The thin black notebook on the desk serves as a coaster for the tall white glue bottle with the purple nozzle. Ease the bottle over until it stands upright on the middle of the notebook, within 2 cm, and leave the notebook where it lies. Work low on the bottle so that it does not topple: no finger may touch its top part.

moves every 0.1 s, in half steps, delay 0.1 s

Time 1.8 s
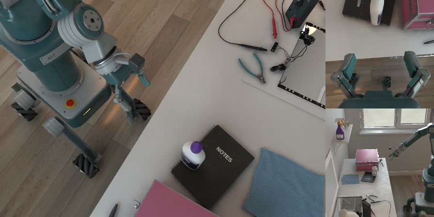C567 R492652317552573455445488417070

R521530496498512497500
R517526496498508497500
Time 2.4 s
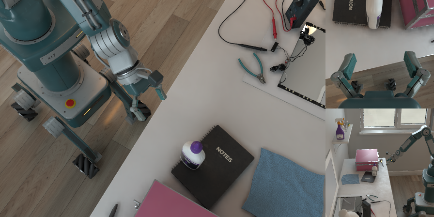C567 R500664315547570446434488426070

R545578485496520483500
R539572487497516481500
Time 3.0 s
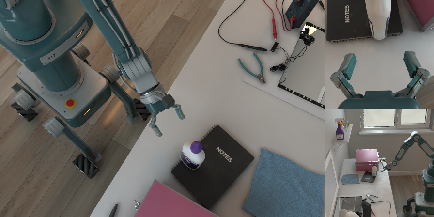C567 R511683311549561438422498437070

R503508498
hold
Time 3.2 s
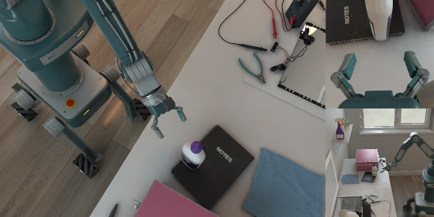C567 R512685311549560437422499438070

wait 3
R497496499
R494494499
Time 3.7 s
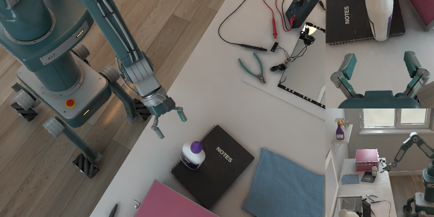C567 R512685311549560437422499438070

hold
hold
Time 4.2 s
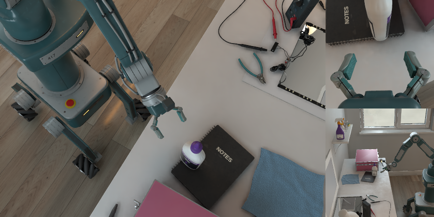C567 R512685310550560437422499438070

R524520468497500495500
R528524463497498495500
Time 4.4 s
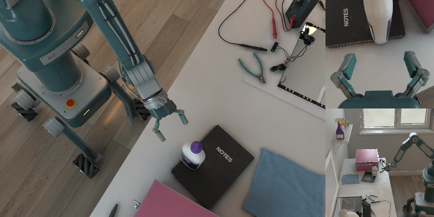C567 R515688306551558436422500438070

R529526460497498495500
R530526462495498496500
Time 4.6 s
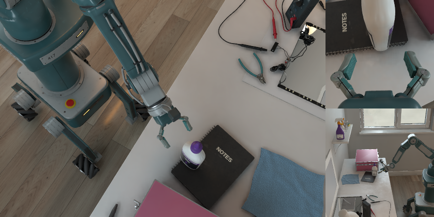C567 R519691302552557436422501437070

R526522467
R520518473499500498490
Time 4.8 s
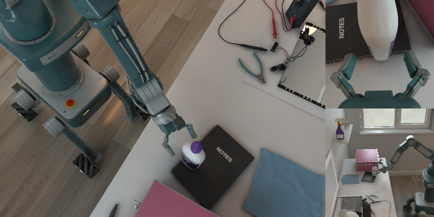C567 R522694298553555436423500437070

R512510482
R507506488499500498500
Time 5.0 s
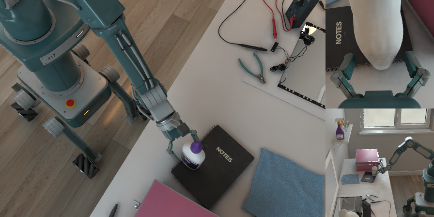C567 R524696296553555435423500437061

hold
hold
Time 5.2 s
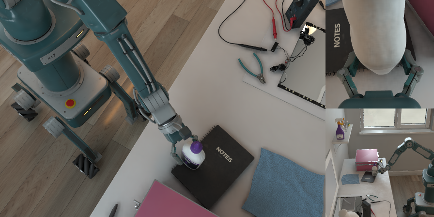C567 R524696295553555435423500437060

hold
R498496501500500500478
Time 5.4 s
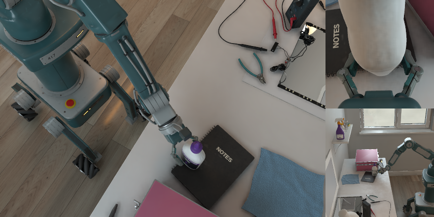C567 R524696295553554435423500437060

hold
hold
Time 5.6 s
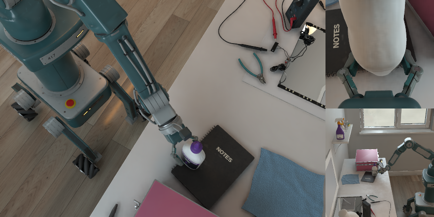C567 R524696295553555435423500437051

hold
hold
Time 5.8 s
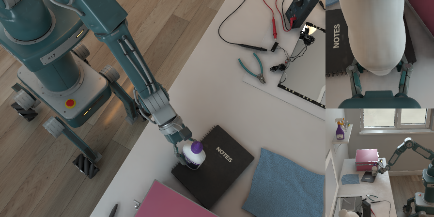C567 R524696295553555435423500437042

hold
R503496498500500500493
R512496497500500500504
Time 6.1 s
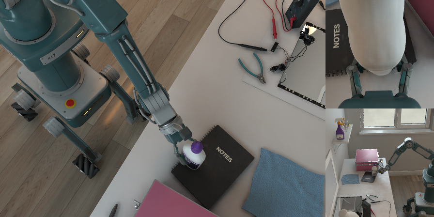C567 R525696295553555435423500437042

R523496495
R532496494
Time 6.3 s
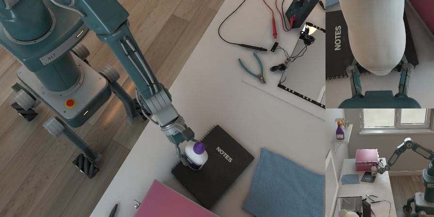C567 R527696294553555435423500437042

R540496491
R542496492
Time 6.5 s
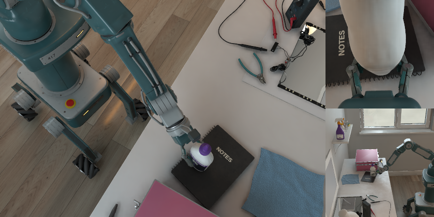C567 R533696293553555435422500437042

R539496494
R534496494
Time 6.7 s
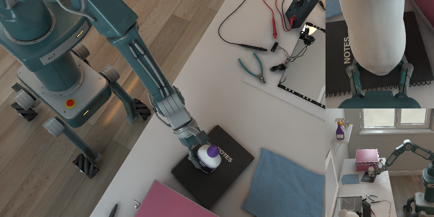C567 R538696292553555435423500437042

R525496494
R514496496
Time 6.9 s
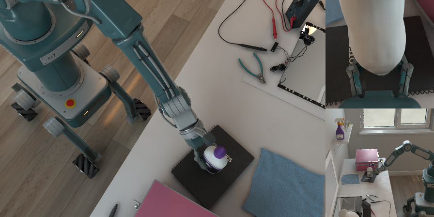C567 R540696292553555435423500437042

R506496498
hold
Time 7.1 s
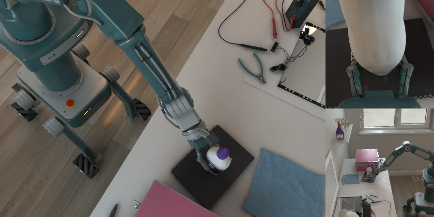C567 R541696291553555435423500437042

hold
R497496499499500498528
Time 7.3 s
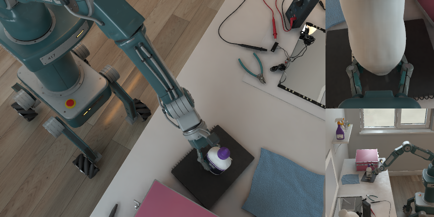C567 R541696291553555435423500437042

hold
hold
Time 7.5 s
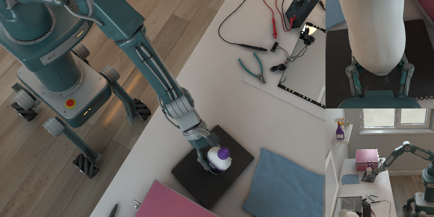C567 R541696291553554435423500437062

hold
hold
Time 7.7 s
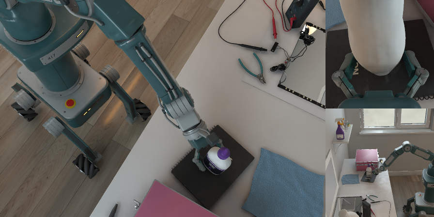C567 R541696291553554435423500437070

hold
R497496502
R491488508
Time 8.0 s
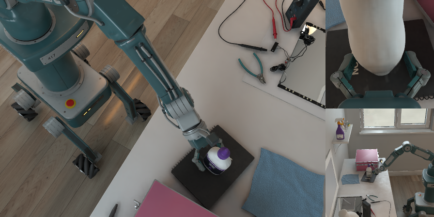C567 R541696292553554435423500437070

R483478518503500501500
R474466529
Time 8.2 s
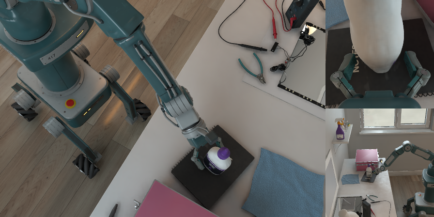C567 R539694293553555435423501437070

R464458540503500501500
R458450549504500502500
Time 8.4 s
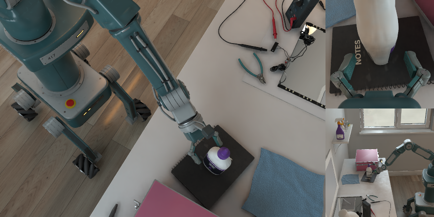C567 R536690298553555436423501437070

R454444551505500504500
R458446546505500504500
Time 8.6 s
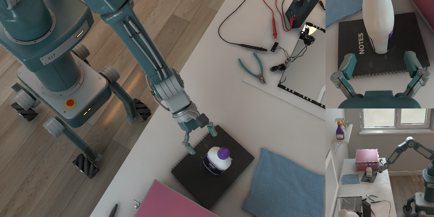C567 R531684304553557437423501437070

R466454539503500505500
R474466529503500505500
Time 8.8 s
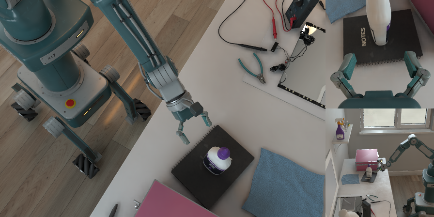C567 R526678309551559438423500436070

R481476519
R489488509
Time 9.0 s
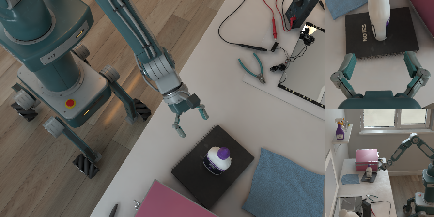C567 R525676311551560438423500436070

hold
hold
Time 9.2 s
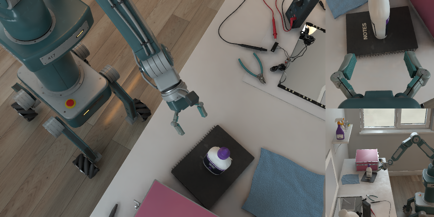C567 R525676311551560438423500436070

hold
hold
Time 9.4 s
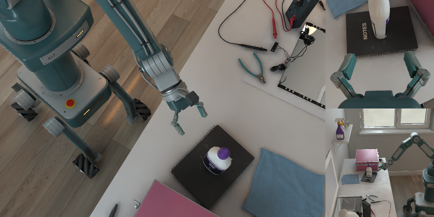C567 R525676311551560438423500436070

R497496499
hold
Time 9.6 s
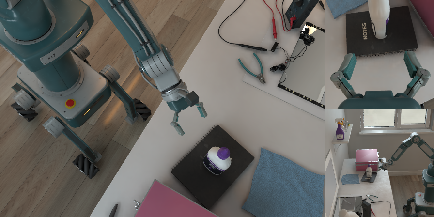C567 R525676311551560438423500436070

hold
hold
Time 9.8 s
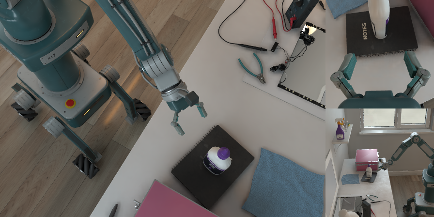C567 R525676311551560438423500436070

done
